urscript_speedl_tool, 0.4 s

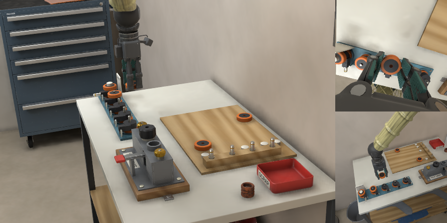R -150 570 1689, 0 100 0, 28 0 -96, 46. Camera 686, -2 38 93, 100 6 0

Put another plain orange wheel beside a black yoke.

speedl(in_tool([-0.025, -0.016, 0.029, 0.00, 0.00, 0.00]), a=5)
rq_move(172)
